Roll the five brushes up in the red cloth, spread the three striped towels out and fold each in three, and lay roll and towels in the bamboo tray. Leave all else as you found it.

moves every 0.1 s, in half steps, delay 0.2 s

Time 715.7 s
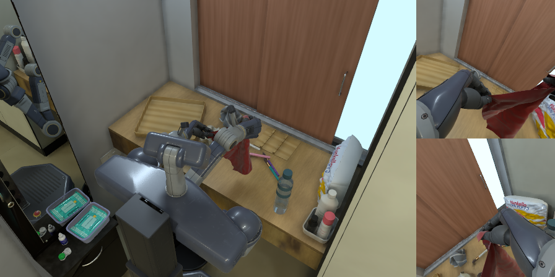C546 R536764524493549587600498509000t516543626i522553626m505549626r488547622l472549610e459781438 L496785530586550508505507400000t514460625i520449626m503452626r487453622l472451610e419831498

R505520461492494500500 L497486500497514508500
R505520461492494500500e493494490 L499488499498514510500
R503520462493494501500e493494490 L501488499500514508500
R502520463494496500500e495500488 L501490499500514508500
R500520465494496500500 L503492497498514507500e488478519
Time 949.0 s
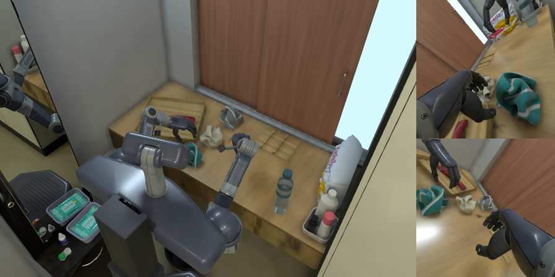C546 R526819535498598521491479597050t515515624i521579625m504580625r488580622l473582609e501821448 L466836574529596506405529489060t514491624i521416626m504417626r488417622l472414609e416828503

L501492483498476507500
L499492484495476507500
L501492486495476507500
L502494485497476506500
L502496485497476506500
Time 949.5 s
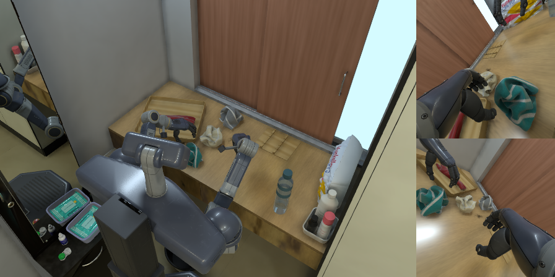C546 R526819535498598521491479597050t515515624i521580625m504580625r488580622l473582609e501821448 L466834570521597508409522465060t515491624i521416626m504416625r487415621l473414609e418832497

L502498487495476507500
L502504490497482506500
L502510490498488504500
L502516490500490503500
L503518492500490503500
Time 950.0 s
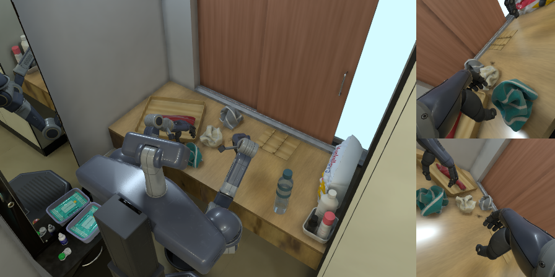C546 R527819535498598521491479597050t515515624i521579625m504580625r488580622l473582609e501821448 L466835568514599508417516446060t515491624i521416626m504416625r487415621l473414609e419835493

L502518493499490501500
L500518494499490501500
L500522494500494503500
L502522496
L502522496500500500500
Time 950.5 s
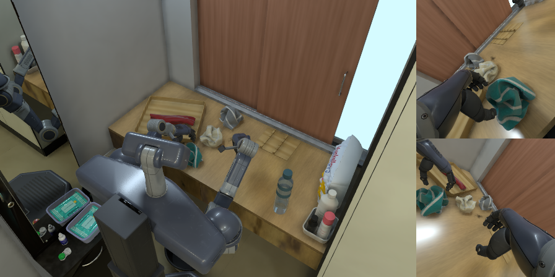C546 R526819535498598521491479597050t515515624i521579625m504580625r488580622l473582609e501821448 L466840566511599508422514439060t515491624i521416626m504416625r487415621l473414609e419837489

L500522497
L500524497
L500522497
L500512497
hold
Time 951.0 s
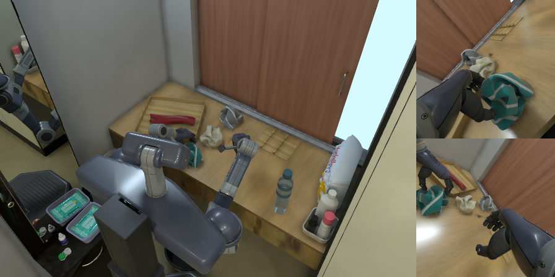C546 R526819535498598521491479597050t515515624i521579625m504580625r488580622l473582609e501821448 L466847566511599508422514438060t515491624i521416626m504416625r487415621l473414609e419838484

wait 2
Lt500497500i500503500m500503500r500503500l500503500
Lt500490500i500504500r500506500l500505500
Lt501480498i500509499m500505499
Lt501474496i500513499m500507499r500505500l500504500
Li500511498m500508499r500506500l500505500
